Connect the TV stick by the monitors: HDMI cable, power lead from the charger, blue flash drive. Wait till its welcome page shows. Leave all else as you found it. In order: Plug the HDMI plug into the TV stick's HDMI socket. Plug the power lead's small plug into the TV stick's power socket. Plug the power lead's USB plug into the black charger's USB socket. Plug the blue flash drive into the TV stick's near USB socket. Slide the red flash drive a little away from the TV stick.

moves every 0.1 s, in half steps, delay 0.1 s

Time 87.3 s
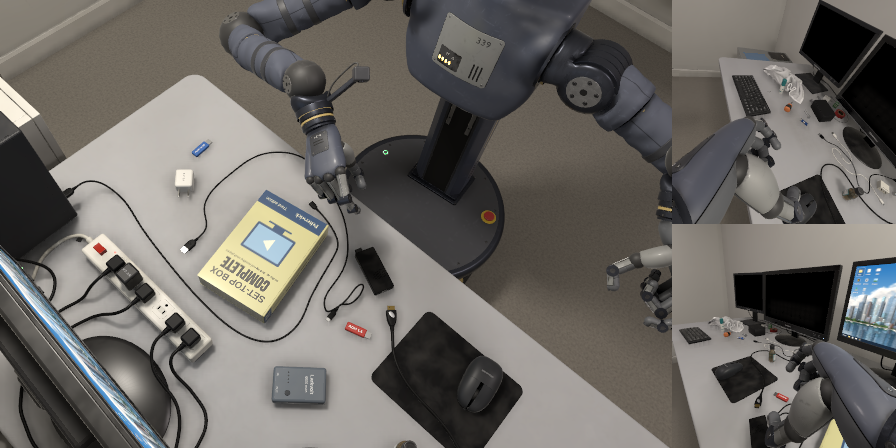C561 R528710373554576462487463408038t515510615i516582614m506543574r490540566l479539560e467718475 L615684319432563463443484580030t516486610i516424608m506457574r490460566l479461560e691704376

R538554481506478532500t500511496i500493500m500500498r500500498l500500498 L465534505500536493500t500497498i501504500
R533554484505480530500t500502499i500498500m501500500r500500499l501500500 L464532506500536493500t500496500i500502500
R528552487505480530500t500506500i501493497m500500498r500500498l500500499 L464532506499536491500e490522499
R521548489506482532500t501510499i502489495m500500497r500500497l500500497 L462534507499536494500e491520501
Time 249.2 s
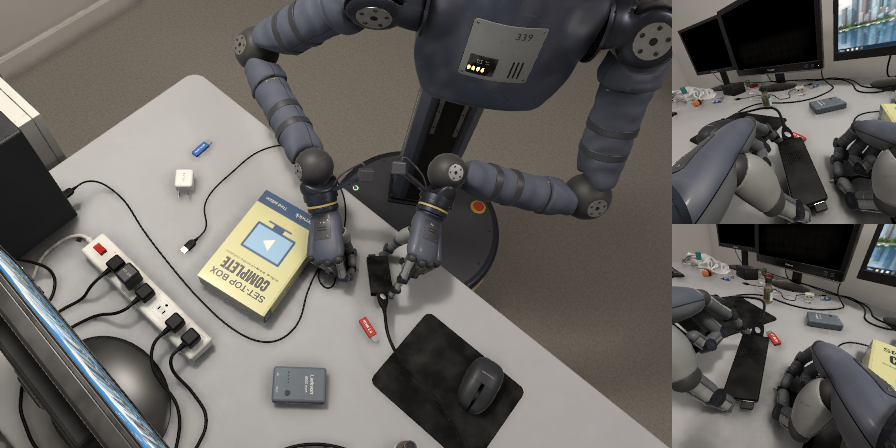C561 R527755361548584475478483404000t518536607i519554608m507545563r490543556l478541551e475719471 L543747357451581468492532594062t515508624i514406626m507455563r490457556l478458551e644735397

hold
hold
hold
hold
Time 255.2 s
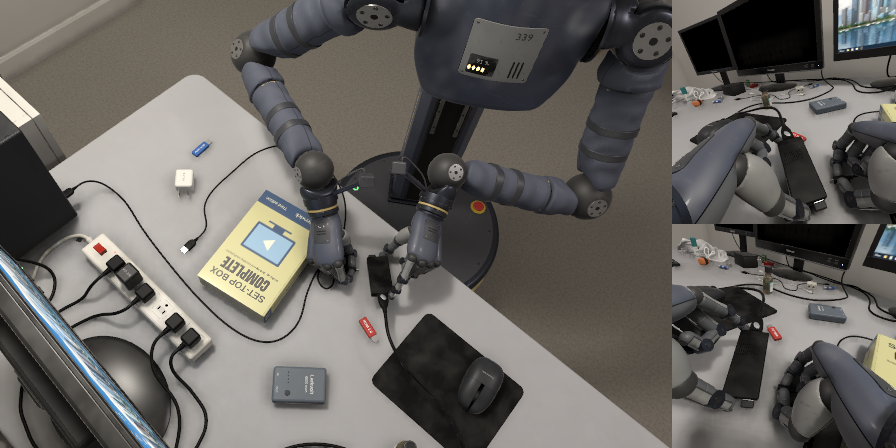C561 R527756362548586482478492403000t518537606i519554609m507544563r489543556l478541551e473718467 L543747357451581468492532594062t515506624i514404625m507455563r490457556l478458551e644735397

hold
hold
hold
hold
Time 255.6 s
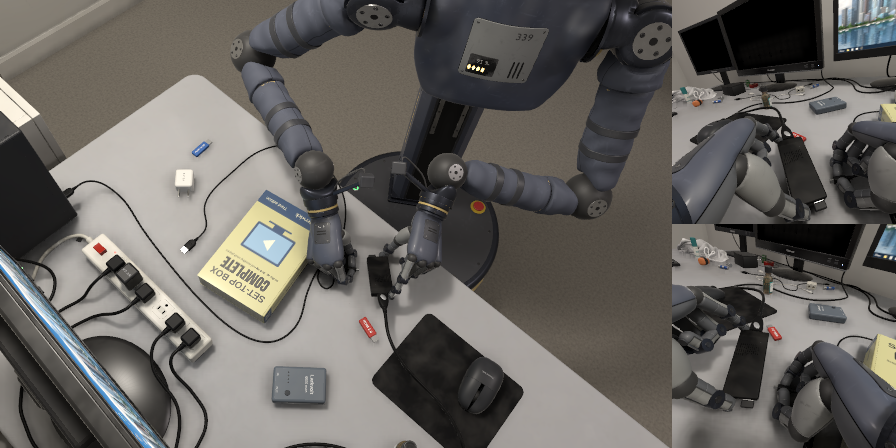C561 R527756362548586482478492403000t518537606i519554609m507544563r489543556l478541551e473718467 L543747357451581468492532594062t515506624i514404625m507455563r490457556l478458551e644735397

R500492500506500499500 L503496501496502500500
R502480499511500495500 L503490501489504502500t500466501
R504480500516502492500t501512493i503487491m500501499r500500499 L504486500487506501500
R506488501521504492500t501508496i502491494l500501499 L506486499485506502500
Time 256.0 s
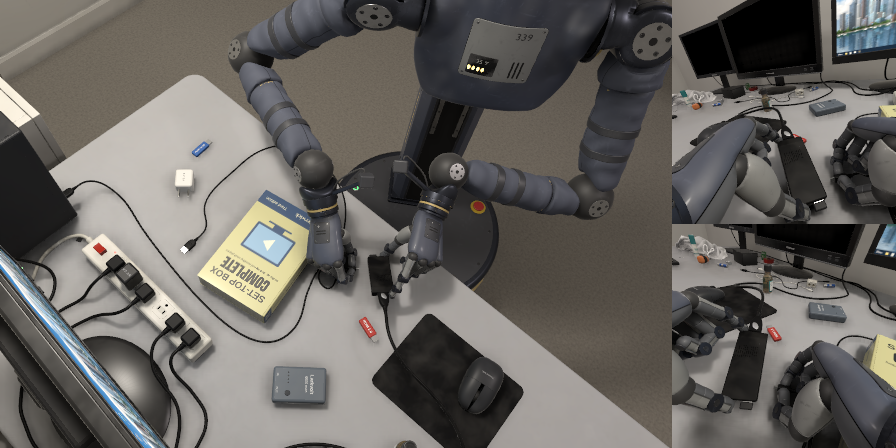C561 R527754362550586485478496403000t518537606i519554609m507544563r489543556l478541551e472717465 L544746357450580466493536593062t515506624i514404625m507455563r490457556l478458551e646735397

R504490500524504492500t501506497i502492495 L506486499482506502500
R503492498525504491500 L504488500482508502500e520492490
R503492498526504489500 L504492500483508503500e521492489
R506492499524504490500 L507494500483506503500
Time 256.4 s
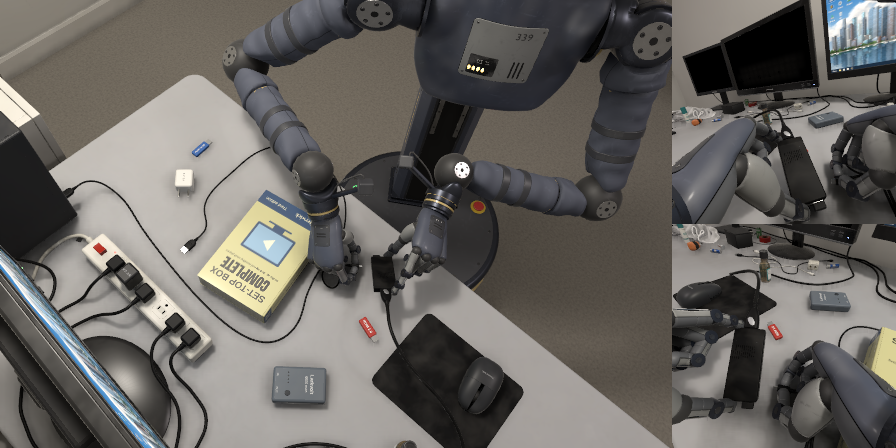C561 R528752362556583500475517405000t518537606i520554609m507545562r490543556l478542550e470717456 L545743357447574458498548588062t515506624i514404625m507455563r490457556l478458551e651733395

R507494500525504491500 L507494500483506503500
R504494500525504491500 L506494499485508502500
R504492500525504491500 L506494499484508501500
R504492500525504491500 L504494500485506502500
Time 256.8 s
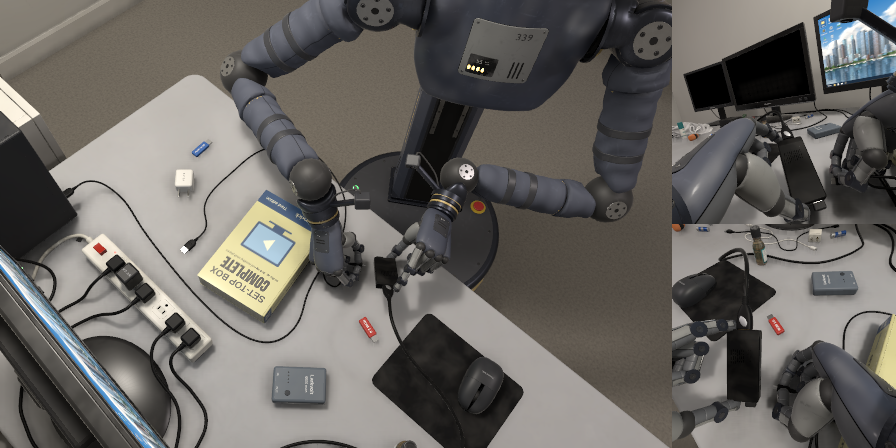C561 R530750362562577513474537411000t518537606i520554609m507545562r490543556l478542550e470717449 L546741356443567453502558581062t515506624i514404625m507455563r490457556l478458551e655733394

R504494500525504491500 L503494501488506503500
R504494500524504490500 L504496500489504502500
R504494500522504491500e510508475 L504496500491504501500
R504494500521504492500 L503498501491504501500
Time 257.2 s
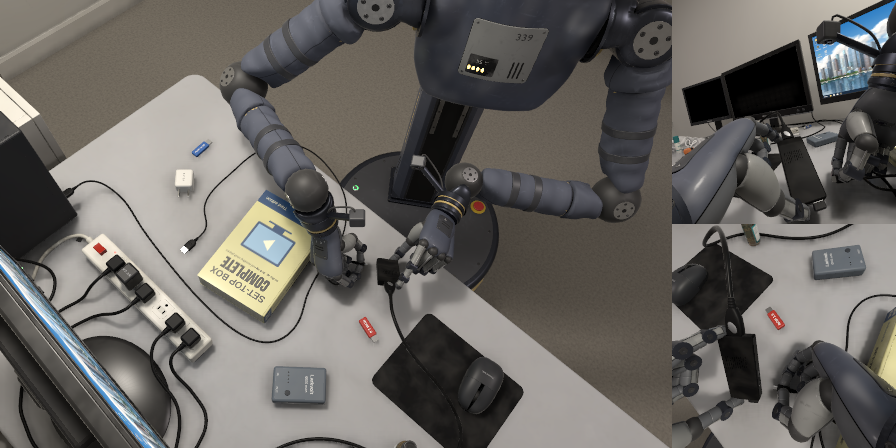C561 R531748363568569525474554420000t518537606i520554609m507545562r490543556l478542550e471718442 L547740356440562449504565575062t515506624i514404625m507455563r490457556l478458551e658732394

R504496500519504493500
R504496500516502495500
R509496499511502495500
R515498498506502499500
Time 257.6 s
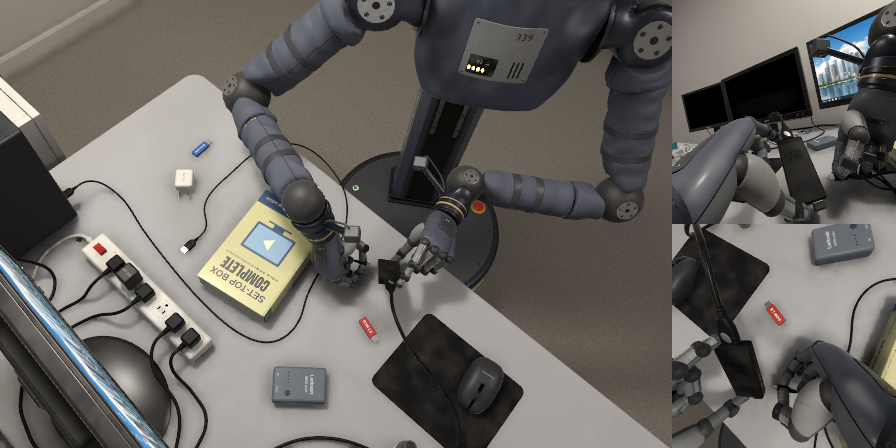C561 R532747363572562532475566429000t518537606i520554609m507545562r490543556l478542550e472719438 L547740356439560448505568573062t515506624i514404625m507455563r490457556l478458551e658732394

R513500499503500501500
hold
hold
hold
